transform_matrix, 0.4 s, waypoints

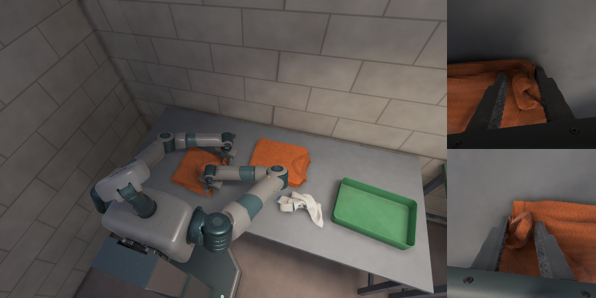R 409 -15 18, 2 18 -98, 9 98 18, 38. L 631 -34 17, 2 15 -99, -9 -98 -15, 42. Base. Camera -121 -423 1342, 52 26 -81, 32 -94 -10
right matrix: -0.996 0.091 0.018 0.409 0.093 0.980 0.177 -0.015 -0.002 0.178 -0.984 0.018; gripper: 0.038
left matrix: 0.996 -0.089 0.016 0.631 -0.090 -0.984 0.151 -0.034 0.002 -0.152 -0.988 0.017; gripper: 0.042
base: 0.000 0.000 0.000

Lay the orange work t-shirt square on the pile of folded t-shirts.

right matrix: -0.996 0.090 0.023 0.409 0.093 0.960 0.266 -0.007 0.002 0.267 -0.964 0.016; gripper: 0.025
left matrix: 0.996 -0.087 0.021 0.632 -0.090 -0.971 0.223 -0.025 0.001 -0.224 -0.975 0.015; gripper: 0.026
